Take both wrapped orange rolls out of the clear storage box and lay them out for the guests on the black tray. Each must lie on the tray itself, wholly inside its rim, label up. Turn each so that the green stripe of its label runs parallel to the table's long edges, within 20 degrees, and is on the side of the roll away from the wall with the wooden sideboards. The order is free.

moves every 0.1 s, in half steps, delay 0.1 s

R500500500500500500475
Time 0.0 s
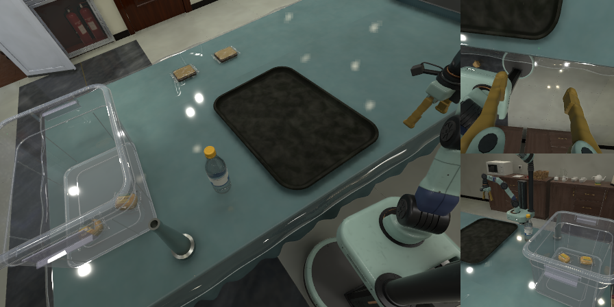C553 R620639370500600500593500537100e604604328

R489498511506498498500
R472496529515494496500
R448492548524490494500
R425490563532488496500
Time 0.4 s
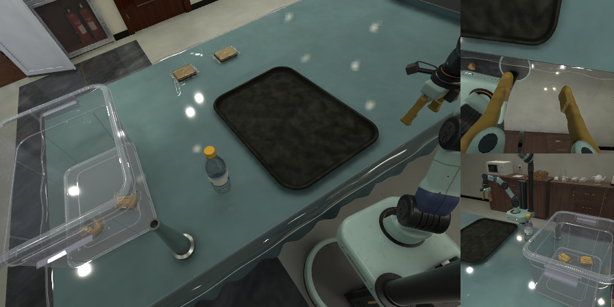C553 R616638374502600507592496540075e603604327

R405490566540484499500
R390490560545482503500
R381488549546480507500
R375488538545480513500
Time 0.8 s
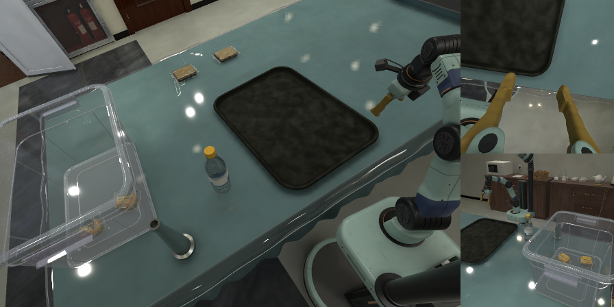C553 R596636386501594534587483547075e597601321

R372488528542478518500
R369490518540476522500
R367490504537476525500
R368492493535474529500
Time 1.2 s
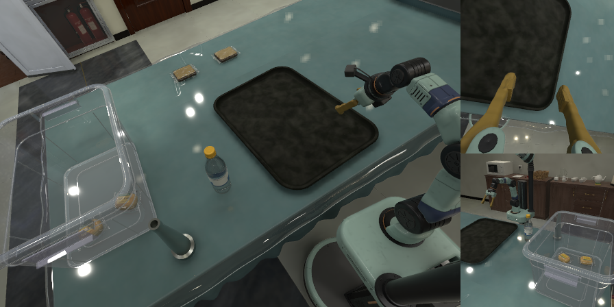C553 R570634391484580558582478553075e594599311

R370492482530472532500
R371494474527472532500
R372494462524472534500
R372496452523470536500
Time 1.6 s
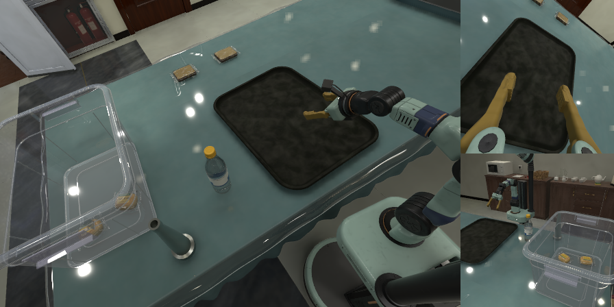C553 R543633387458561567575482563075e596599305

R378496443520470535500
R381498435517470535500
R384500428513468536500
R385500420513468536500
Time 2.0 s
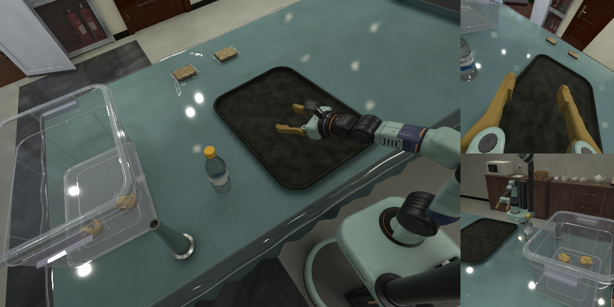C553 R519632377433538563565490575075e596599305

R387500410511466534500
R394502405509466534500
R400502410507468532500
R406500418506470528500
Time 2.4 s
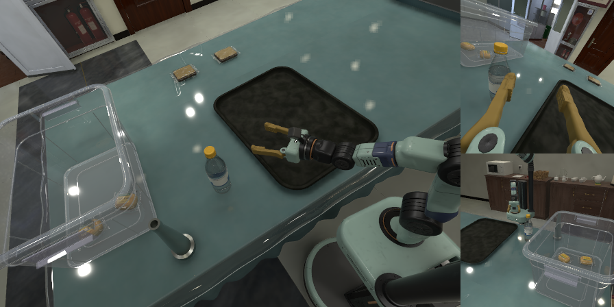C553 R497633359414516549549497587075e589599309

R413500436506474524500
R420500458503480518500
R434502483503488510500
R449500499
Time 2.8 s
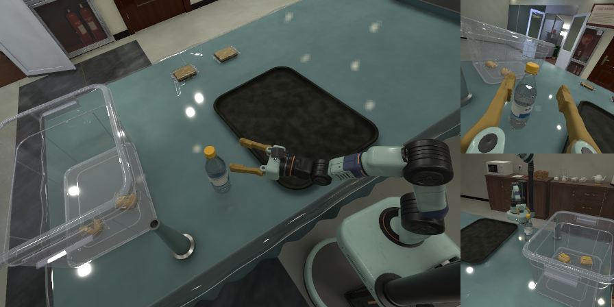C553 R480633348407501536536500593075e576603312

R468500504
hold
hold
R501500502
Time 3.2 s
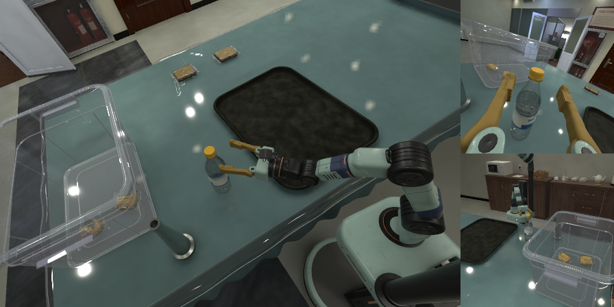C553 R474633349406500534534500594075e570606314

hold
R495500504
R478498507500498500500
R460496513
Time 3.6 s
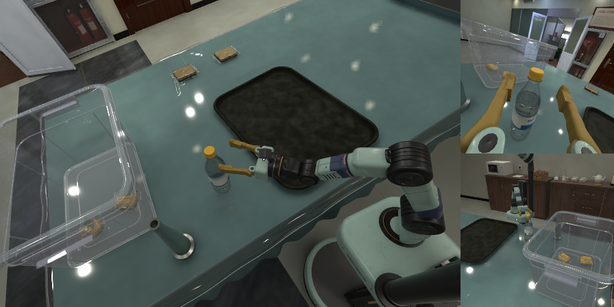C553 R473633349406500534534500594075e570606314

R449496516
R448496518
R455496514
R469496512
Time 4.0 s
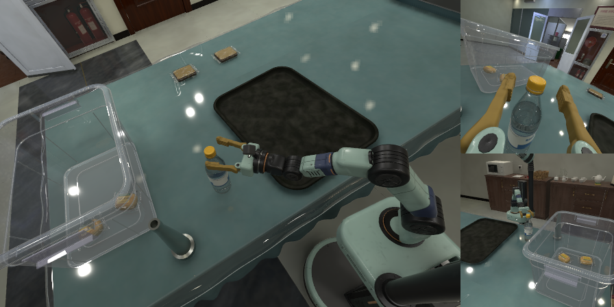C553 R463632352406500533533500594075e564611316

R484498505
hold
R500500500
hold
R501500502500500500460
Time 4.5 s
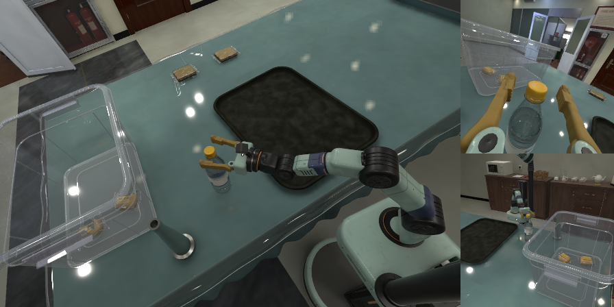C553 R460632353406500533533500594075e560614317

R500500500500500500460
R500500500500500500460
R500500500500500500460
R500500500500500500474
hold
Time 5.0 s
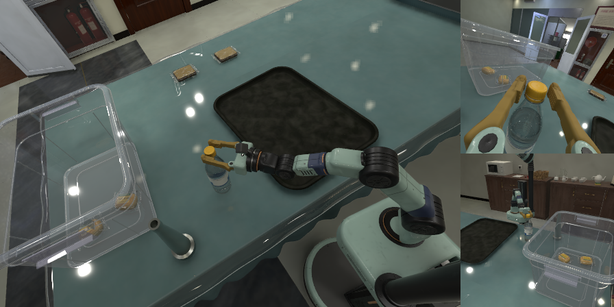C553 R460632353406500533533500594033e560614317

hold
hold
hold
hold
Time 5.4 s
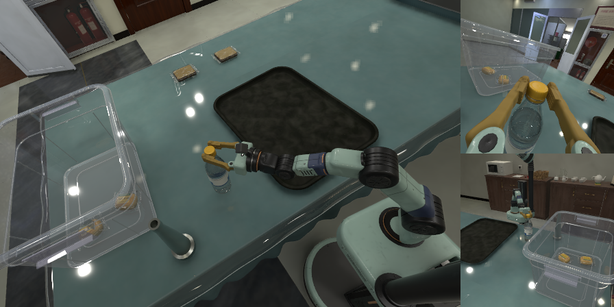C553 R460632353406500533533500594030e560614317

hold
R501490502
R504474505
R509454518500504503500
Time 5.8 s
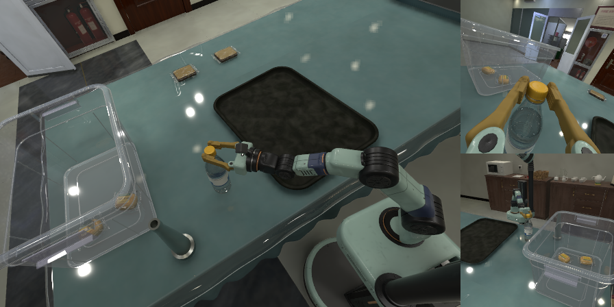C553 R460632353406501533533500594030e560614317

R518446537500508503500
R529448561501514502500
R538462582501518502500
R547474593501522502500
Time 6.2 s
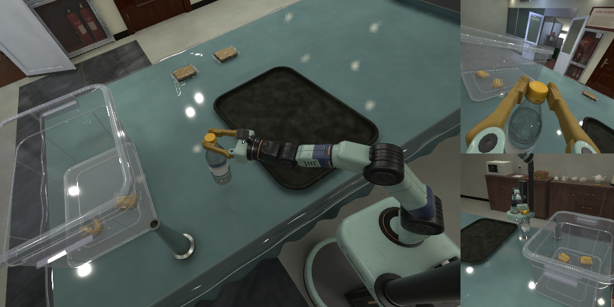C553 R463622360408500538538500592030e563612318

R552484596500522500500
R558490594500522500500
R561494592500522500500
R564496589501524502500
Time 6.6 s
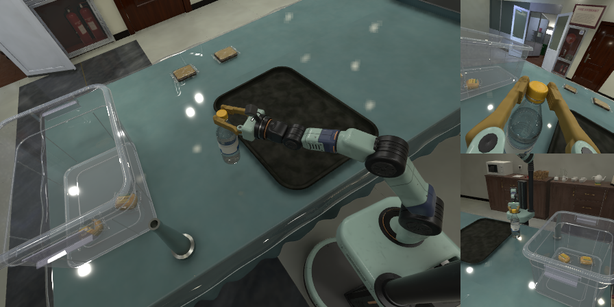C553 R472619380414500551551500586030e566611323

R567498587501524502500
R570502585498524501500
R574504582498522501500
R576506578500522500500
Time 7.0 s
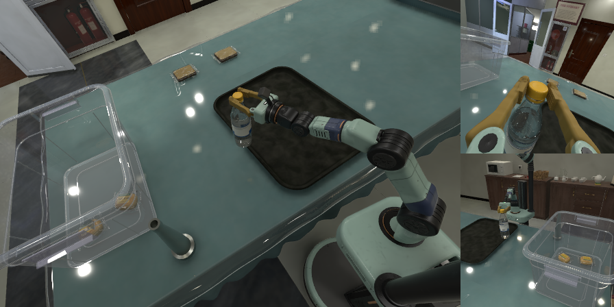C553 R485619397423500564564500577030e569611327

R576510572500522500500
R568518561500520500500
R559526550500518500500
R545532536501514502500
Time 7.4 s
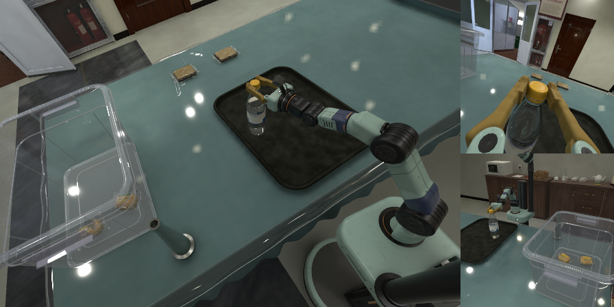C553 R500621412433500574574500567030e573611331

R531534524
R517532512500504500500
R509526505
R504514499
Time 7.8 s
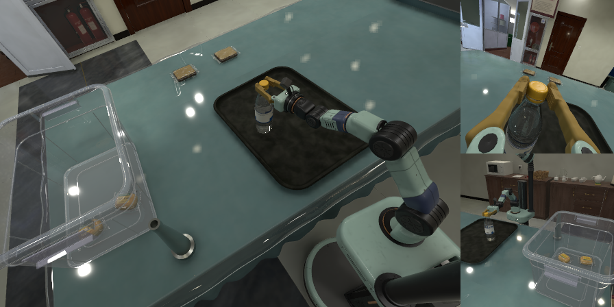C553 R507629418438500578578500562030e573613333

hold
hold
R500500500
hold
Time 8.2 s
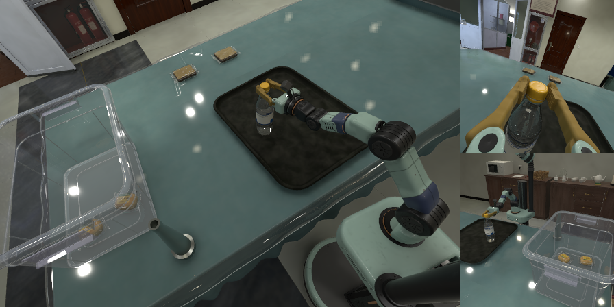C553 R507630418438500578578500562030e573613334

R500502500500500500540
R502502499500500500540
R502502499500500500540
R500502500500500500540
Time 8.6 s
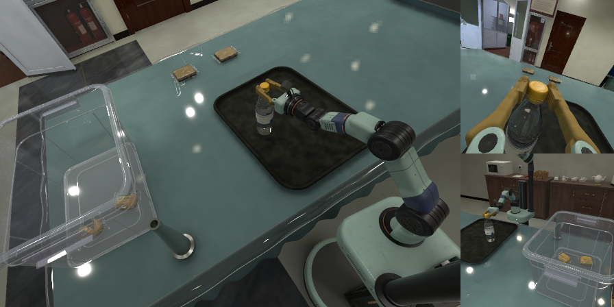C553 R507630418438500578578500562030e573613334

R501502502500500500540
R500500500500500500529
R500500500
hold
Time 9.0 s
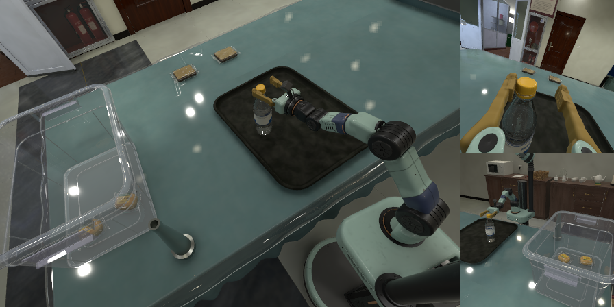C553 R507631418438499578578500562070e573613334

hold
hold
R504500495
R514500479
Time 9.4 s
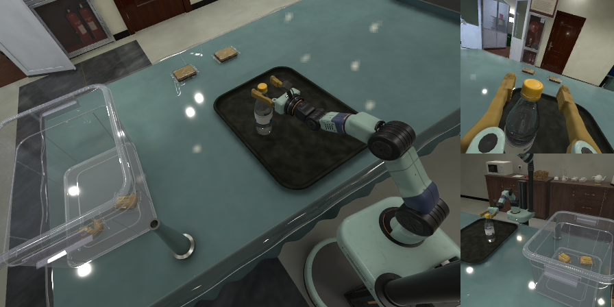C553 R507631418438499578578500562075e573613334

R524500456
R525504425500494500500
R517510401499488498500
R491514391499482498500
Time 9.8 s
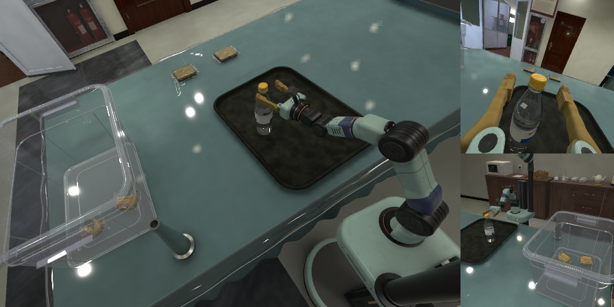C553 R511631409437499578578500563075e577608328

R463518390500478500500
R442522393500472500500
R434522395500470500500
R434522395500470500500
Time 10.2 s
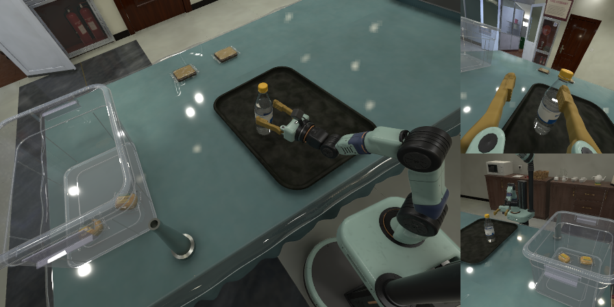C553 R506635387427500568568500573075e579604320

R434522392500468500500
R434522392500468500500
R437520392500468500500
R440520390500468500500
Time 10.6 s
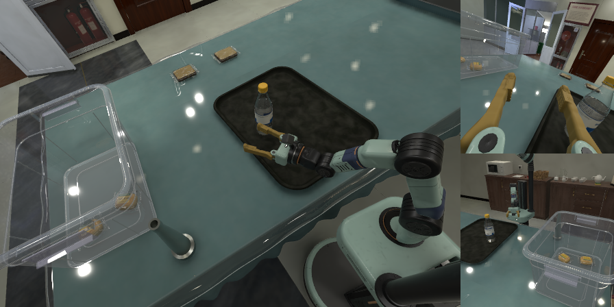C553 R492639366414500552552500586075e575604317

R443520390499468498500
R444520389500468500500
R446520388500468500500
R448522386500468500500
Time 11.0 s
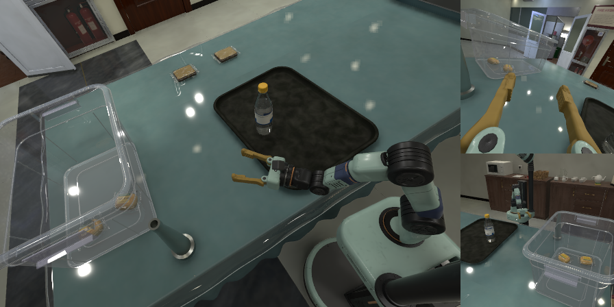C553 R480643343406500533533500594075e570606313

R449520385500470500500
R448518386500470500500
R444516389500472500500
R433514397500474500500
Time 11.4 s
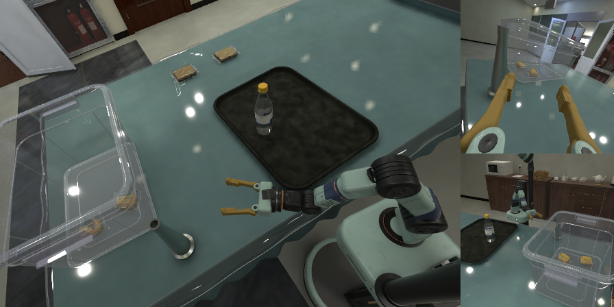C553 R469647320401500514514500599075e563610308

R426512411500478500500
R423508436500484500500
R425504459500490500500
R437502481
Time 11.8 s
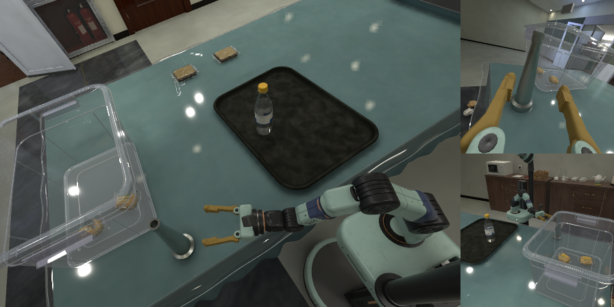C553 R455650303400500499499500600075e554618304

R454500493
R476500498
hold
hold
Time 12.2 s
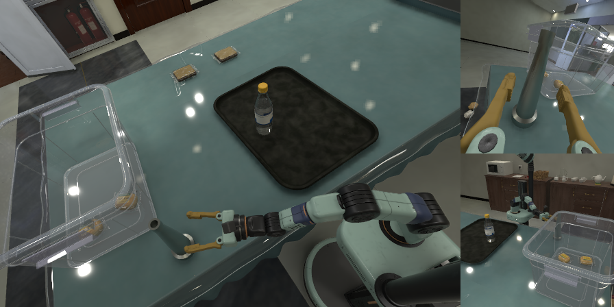C553 R445650300400500497497500600075e549626303

R497498500
R484498499
R469500499
R460502498
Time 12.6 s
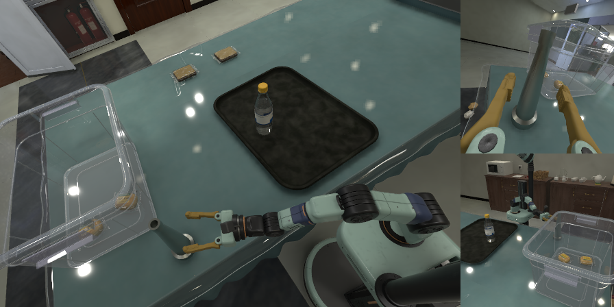C553 R443650300400500497497500600075e548627303

R458502497
R462502497
R469500499
R476500498
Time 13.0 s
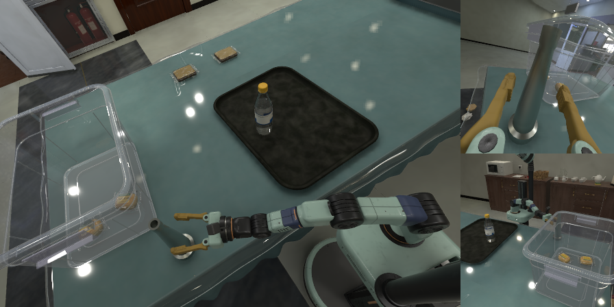C553 R435650299400500497497500600075e543638303

R484500499
hold
R498500501
hold
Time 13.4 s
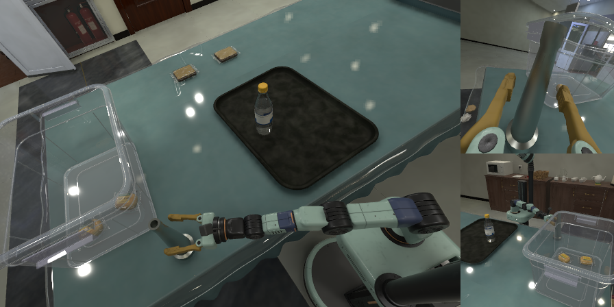C553 R431650299400500497497500600075e541648302

hold
hold
R500498500500500500460
R500498500500500500460
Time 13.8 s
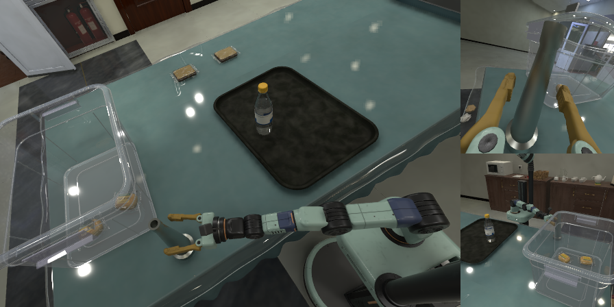C553 R431650299400500497497500600075e541649303

R500500500500500500460
R502500499500500500460
R502500499500500500480
hold
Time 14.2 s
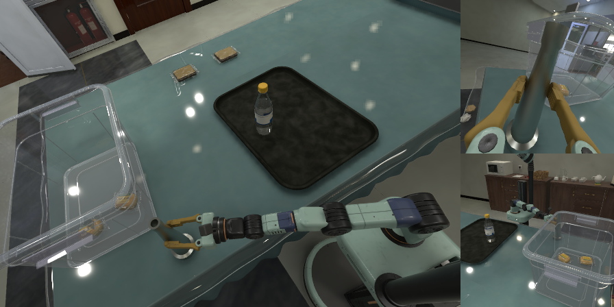C553 R431650299400500497497500600037e541649302

hold
R501500502500500500494
hold
hold
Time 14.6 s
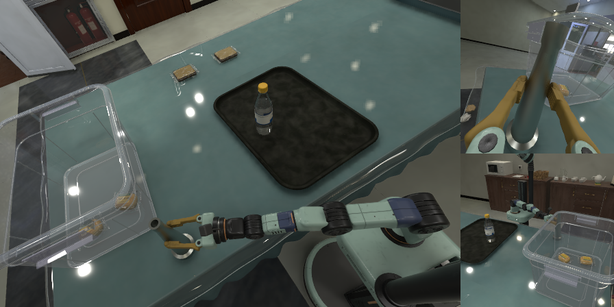C553 R431650299400500497497500600037e541649302

R507492502
R518484507
R535478513498502501500
R550480519
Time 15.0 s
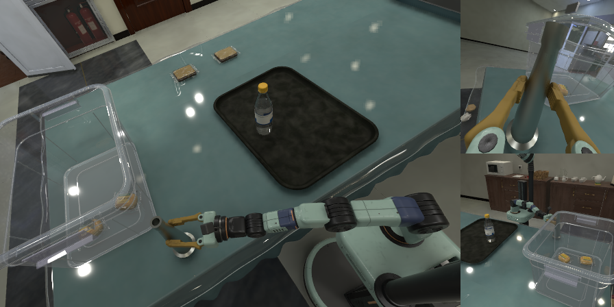C553 R433649300400500497497500600037e542642303

R564484531500504500500
R574488544500508500500
R578492551498510501500
R576494555498512501500
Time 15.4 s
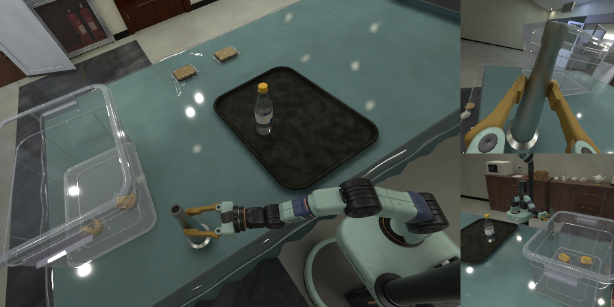C553 R447647307400501501501500600037e550624305

R574496557500512500500
R575496558501514502500
R577496557500514503500
R577498554500514503500
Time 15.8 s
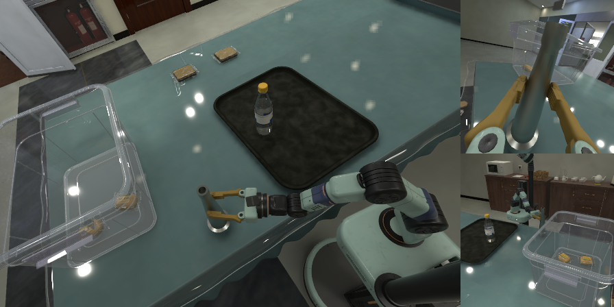C553 R463646318400501510510500600037e559613308

R578498548500514500500
R578500546500514500500
R575500538500514503500
R568500529500512503500
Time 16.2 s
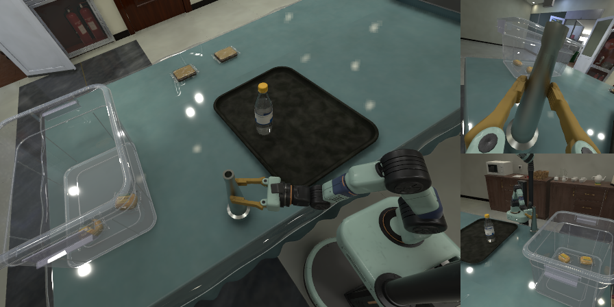C553 R479647328402501518519500598037e568607310

R559500520500508500500
R548502513500506500500
R537504509501506502500
R526508505
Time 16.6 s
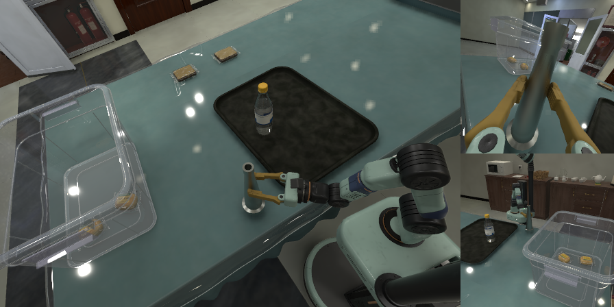C553 R491648331403501524524501597037e574604310

R515506503
hold
hold
hold
R500502500
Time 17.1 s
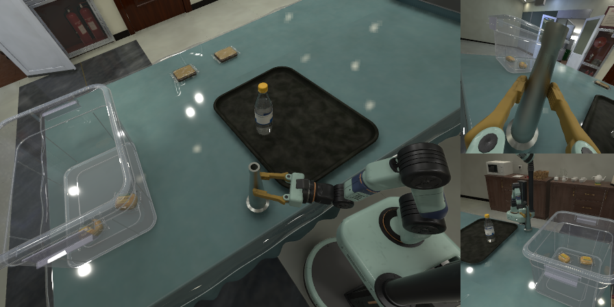C553 R494649332403500525525500597037e574603311

R500506500
R500508500500502500500
R500508500
hold
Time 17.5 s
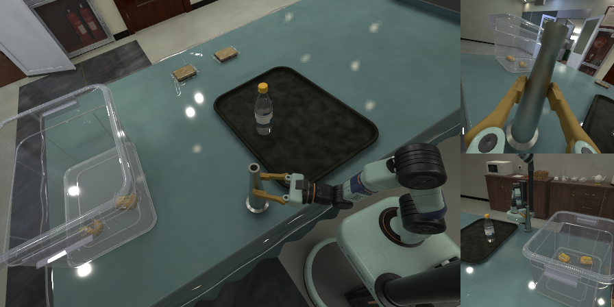C553 R493650332403500526526500597037e573604311

hold
R503502500498500501534
hold
R500502500
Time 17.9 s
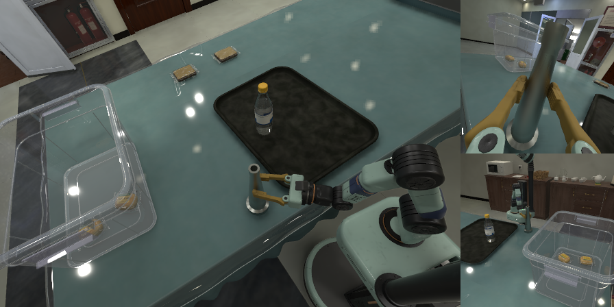C553 R493650332403500526526500597037e572604311

hold
hold
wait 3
R500498500
R501492502e503492500
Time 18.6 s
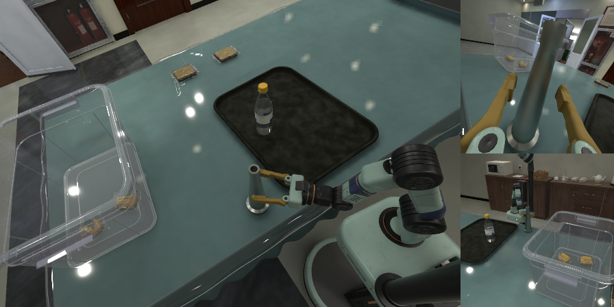C553 R493651332403500526526501597071e572605311

R501484502e502484499
R500478500e500476500
R500470500e499468498
R500464500e500462500
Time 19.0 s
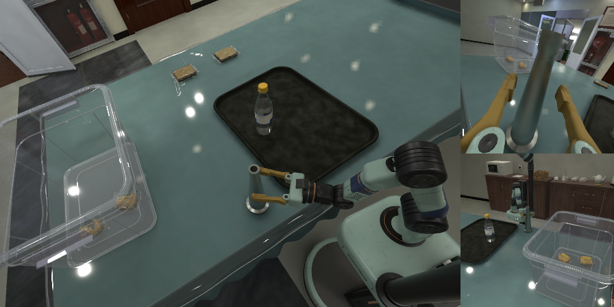C553 R493648332403500526526501597071e572602311

R502456499e504456499
R502450499e510454497
R500450500e509454498
R501454502e504456499
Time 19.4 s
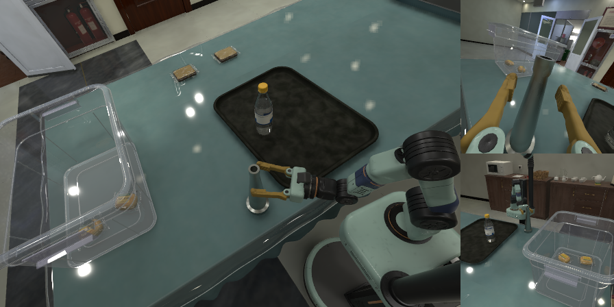C553 R493639332403500526526501597071e573593310

R501458502e500458500
R500458500e500458500
R500460500e497458500
R500460500e497458500
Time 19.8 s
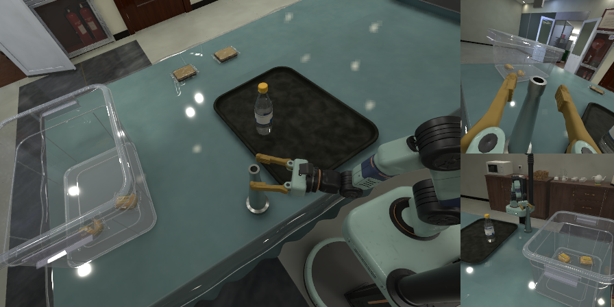C553 R493629332403500526526501597071e574584310

R500458500e500458500
R500458500e502458499
R500460500e500458500
R500460500e498458501
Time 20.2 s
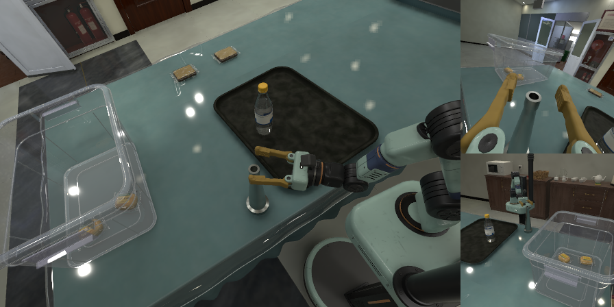C553 R493621332403500526526501597071e574576310

R500456500e502456499
R501456502e503456500
R501458502e500458500
R500460500e500458500
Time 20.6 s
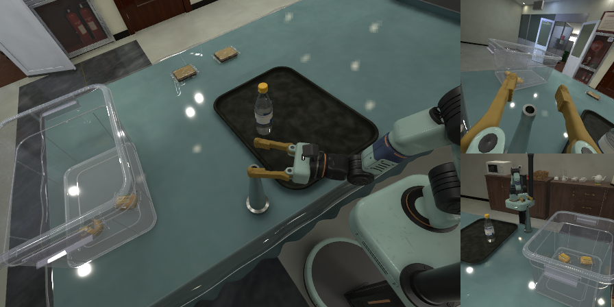C553 R493612332403500526526501597071e574567310

R500462500e497460500
R500458500e500458500
R500458500e500456500
R500458500e500458500
